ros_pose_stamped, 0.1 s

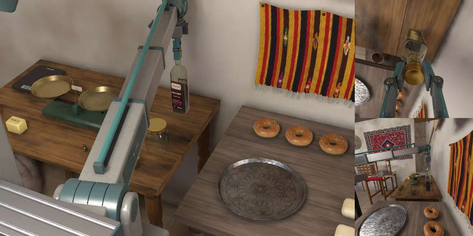R 949 236 279, 1 0 -100, 95 33 0, 31. Camera -529 -526 1202, 71 37 -60, 43 -90 -5
pose: {position: {x: 0.9486, y: 0.2357, z: 0.2793}, orientation: {x: 0.581, y: 0.814, z: 0.000, w: 0.003}}
gripper: {position: 0.0309}

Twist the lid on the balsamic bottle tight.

pose: {position: {x: 0.9506, y: 0.2357, z: 0.2773}, orientation: {x: 0.570, y: 0.822, z: 0.000, w: 0.003}}
gripper: {position: 0.0000}
